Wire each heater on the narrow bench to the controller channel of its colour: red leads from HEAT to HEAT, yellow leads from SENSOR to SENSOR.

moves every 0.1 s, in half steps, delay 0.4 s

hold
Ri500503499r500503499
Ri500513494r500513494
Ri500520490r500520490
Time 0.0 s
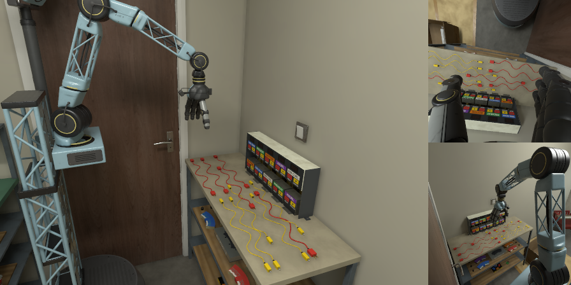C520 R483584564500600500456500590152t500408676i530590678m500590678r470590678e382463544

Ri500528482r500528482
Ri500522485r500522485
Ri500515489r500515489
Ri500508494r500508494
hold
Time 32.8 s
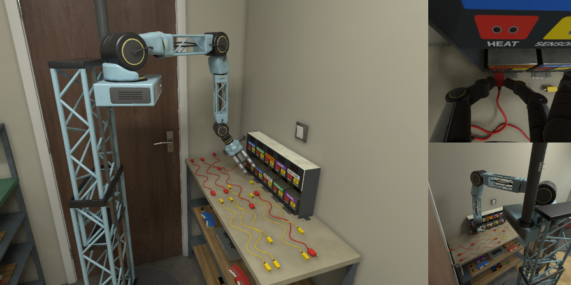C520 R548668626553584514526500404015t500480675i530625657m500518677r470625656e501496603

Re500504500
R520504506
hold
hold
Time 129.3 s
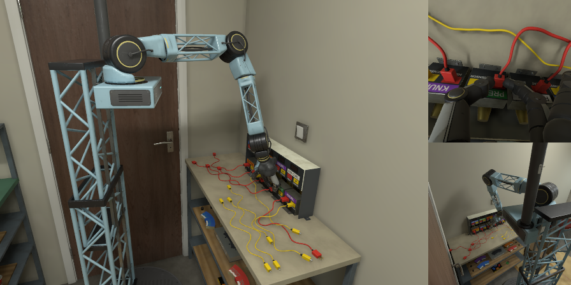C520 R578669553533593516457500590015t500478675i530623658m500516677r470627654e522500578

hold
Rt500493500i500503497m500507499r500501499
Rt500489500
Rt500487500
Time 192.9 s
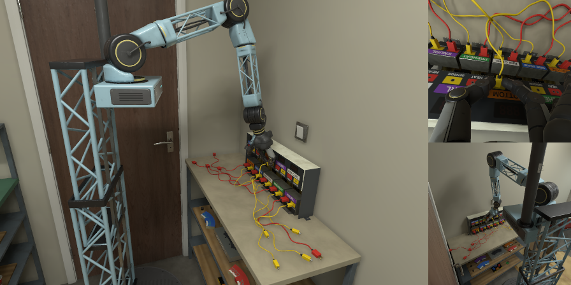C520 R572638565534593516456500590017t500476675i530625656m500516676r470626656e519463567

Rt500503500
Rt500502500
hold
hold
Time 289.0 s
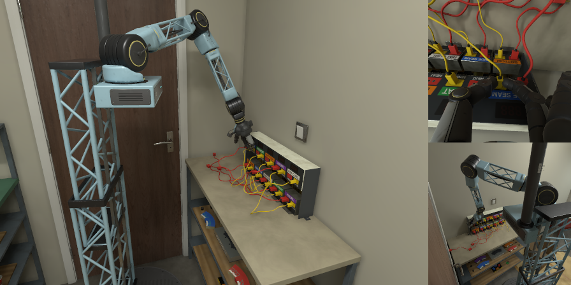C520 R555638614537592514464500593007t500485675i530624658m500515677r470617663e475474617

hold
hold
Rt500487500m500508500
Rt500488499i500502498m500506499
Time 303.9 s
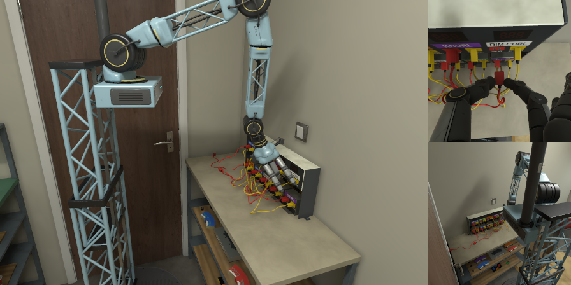C520 R573637522544589511524500403015t500480675i530627654m500518677r470624657e532461500

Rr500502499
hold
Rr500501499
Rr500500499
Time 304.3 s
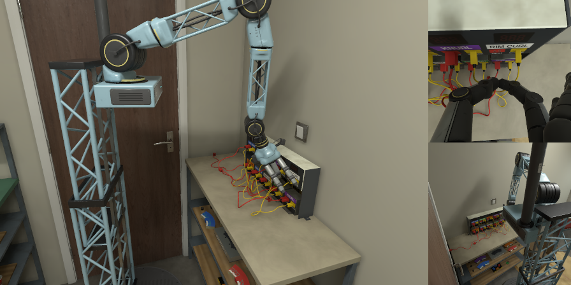C520 R574638523544589511524500403000t500488672i530627654m500505672r470624658e532462500

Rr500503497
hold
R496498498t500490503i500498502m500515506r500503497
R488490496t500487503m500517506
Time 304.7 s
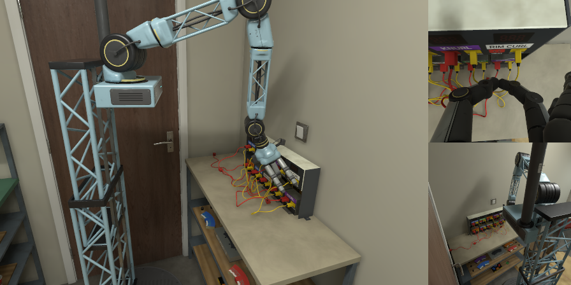C520 R574638523544589511524500403000t500488672i530626655m500505672r470624657e532462500

R476484494m500517505r500501499
R458480494t500492502m500509502
R440484493500502500500
R422492493
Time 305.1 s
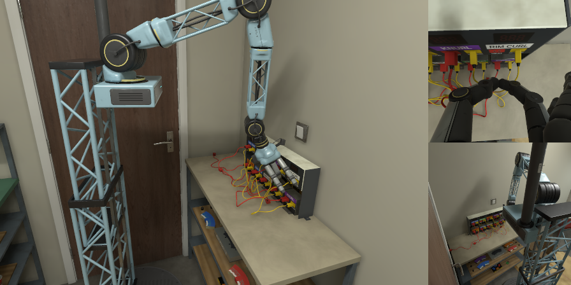C520 R573637522544589511524500403000t500486673i530626656m500509674r470624657e532461499

R408506494
R403524499500502500500t500501500m500499500r500502498e513532498
R408544503e523558503
R420564510e529582504
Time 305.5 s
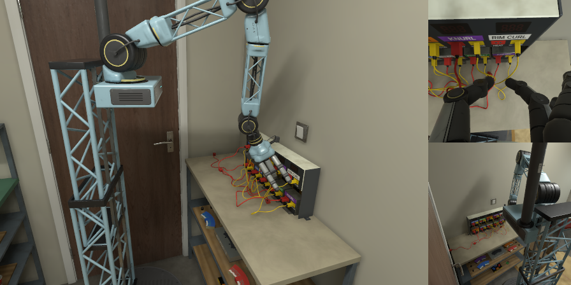C520 R563634521544589510523500403023t500476676i530625657m500522678r470623658e530458497

R435576511500502500500e530596507
R456576511e526594507
R477570510e520582506
R491558509e513566509
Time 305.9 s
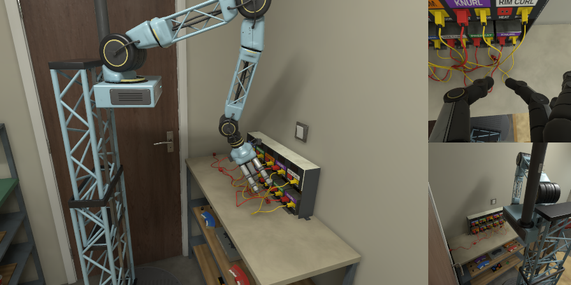C520 R545639521544589510522500403022t500476676i530625657m500522678r470623658e533464497

R499546506500502500500e509550509
R503534506e506532506
R504524505500502500500e503524506
R505514503
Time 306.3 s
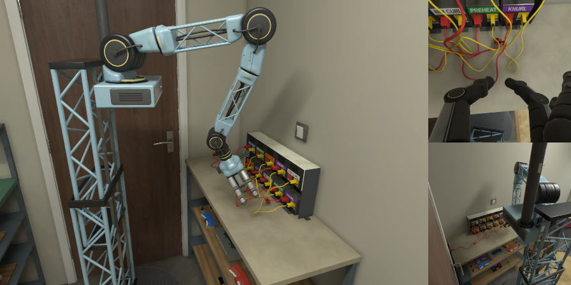C520 R535655523544589510521500402022t500476676i530625657m500521678r470623659e538484498

R504508500
R503506499
hold
hold
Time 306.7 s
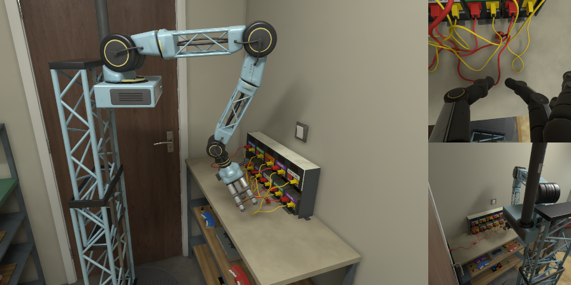C520 R535663524544589509520500402022t500476676i530625657m500521678r470623659e540493500

hold
R506506501
R511514501
R511516501
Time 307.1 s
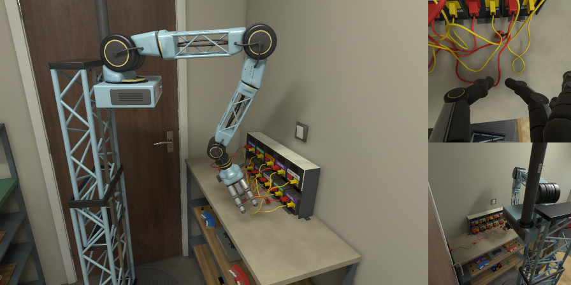C520 R536664524545589509520500402022t500476676i530625657m500521678r470623659e540494500

R511516501
R508516502
R509516500
R511514501
R511512501
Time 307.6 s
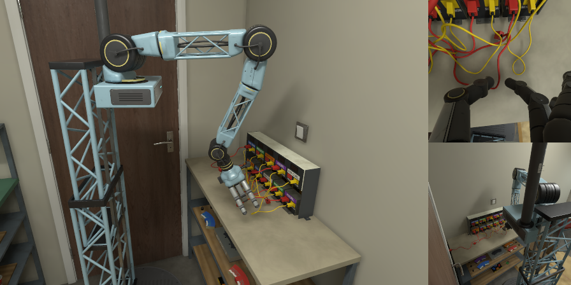C520 R538667524545589509520500402022t500476676i530625657m500521678r470623659e540496500

R508510502
R504506500
hold
hold
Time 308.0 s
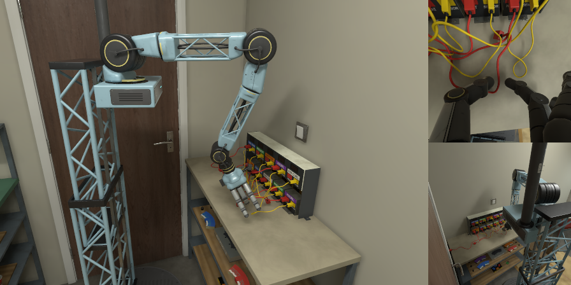C520 R540670525545589509520500402022t500476676i530625657m500521678r470623659e540499500

hold
Rt500503500m500497500r500502498
Rt500505500m500496500
Rm500496500
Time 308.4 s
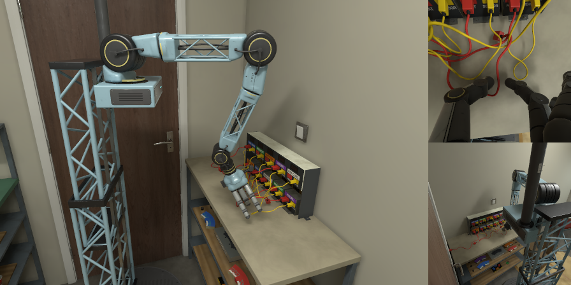C520 R541671525545589509520500402022t500476676i530625657m500521678r470623659e541500501

R500500500t500504500m500496500
Rt500504500m500496500
Rt500504500m500496500
Rt500504500m500496500
Rt500504500m500496500
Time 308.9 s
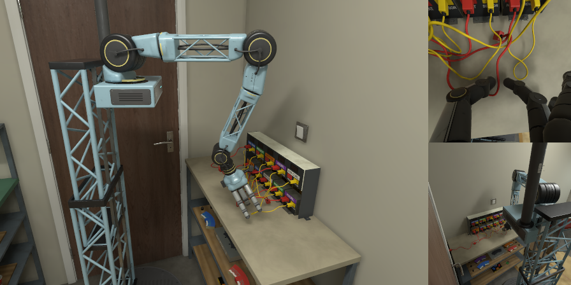C520 R541671525545589509520500402014t500480676i530625657m500518678r470622659e541500500

Rt500504500m500496500
Rt500504500m500496500
Rt500505500m500495500
Rt500506500m500495500
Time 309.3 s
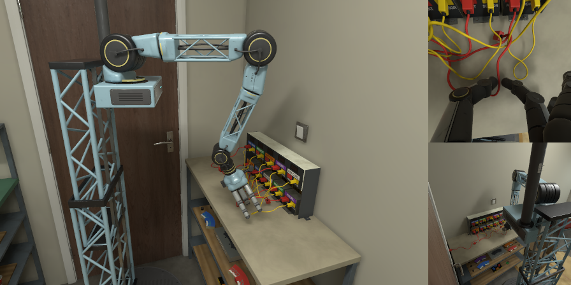C520 R541672525545589509520500402004t500485676i530625657m500513678r470622659e541500501

Rt500506499m500494499
Rt500505498i500499501m500493498r500502498
Rt500510496i500495505m500487495r500499501
Rt500513494i500493506m500481492r500495504
Ri500493506r500492506
